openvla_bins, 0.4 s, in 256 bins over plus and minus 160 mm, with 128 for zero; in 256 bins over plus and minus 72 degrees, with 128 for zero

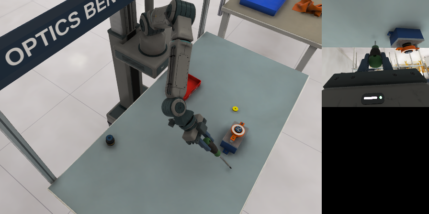R 189 146 989, 64 65 41, 39 -73 55, 32. Base. Camera 1013, 2 -60 -80

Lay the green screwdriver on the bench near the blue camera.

107 145 166 128 129 129 72 128 128 128
